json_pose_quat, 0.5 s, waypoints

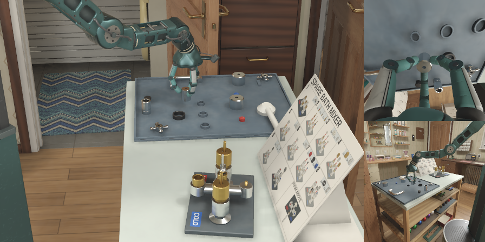R 617 -62 75, -4 1 -100, -99 -14 4, 29, tips 0 -23 153, 19 11 153, -21 12 152. Base. Camera -717 -1299 956, 64 60 -48, 68 -73 -1
{"arm": {"position": [0.617, -0.062, 0.075], "rotation": [0.009, 0.754, -0.657, -0.021], "gripper": 0.029, "thumb": [0.000, -0.023, 0.153], "index": [0.019, 0.011, 0.153], "middle": [-0.021, 0.012, 0.152]}, "base": [0.000, 0.000, 0.000]}

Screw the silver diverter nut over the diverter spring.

{"arm": {"position": [0.586, -0.175, 0.101], "rotation": [0.026, 0.755, -0.653, -0.053], "gripper": 0.014, "thumb": [0.000, -0.013, 0.148], "index": [0.007, 0.004, 0.146], "middle": [-0.009, 0.006, 0.147]}}
